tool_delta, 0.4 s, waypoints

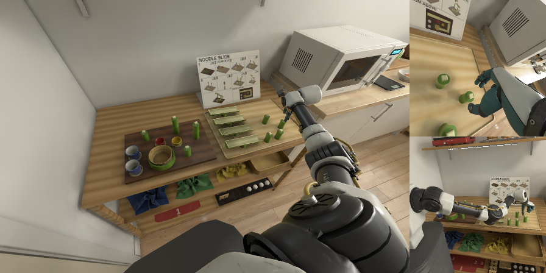R 445 555 640, 0 100 0, 37 0 93, 50, tips 15 14 124, 23 80 126, 6 79 125, -10 40 66, -22 39 60. Base. Head -29 47. Camera 1450, 1 75 66, 100 -1 0

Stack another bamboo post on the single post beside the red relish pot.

R500500510500500500491t500505500i500495500m500495500r500500500l500500500 B500500500 E501500
